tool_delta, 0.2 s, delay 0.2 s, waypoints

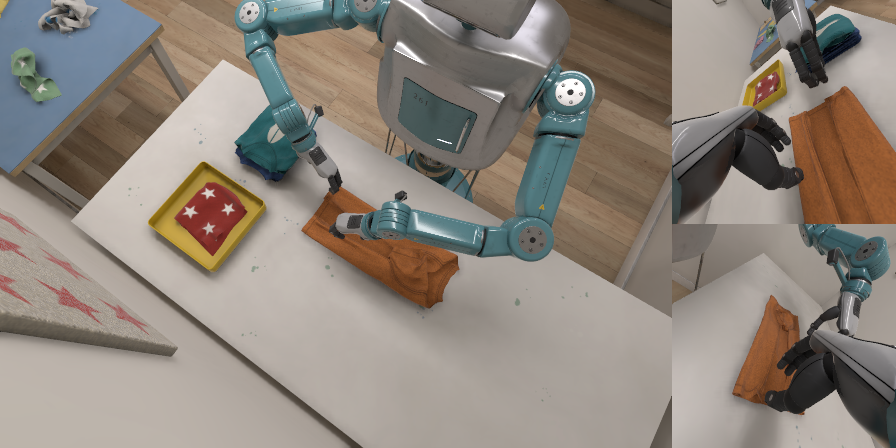R -71 1094 533, 4 100 -5, 62 -6 -78, 37, tips 15 21 124, 21 73 125, 4 73 125. L -6 1087 371, 3 100 -1, 97 -3 -26, 38, tips 15 -20 124, 21 -73 126, 4 -73 126. Base. Camera 1196, -4 94 35, 100 5 0

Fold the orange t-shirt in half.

R507501513497501484501t500500500i500500500m500501500 L511443515498500506501t500499500i500499500m500499500 B500500500
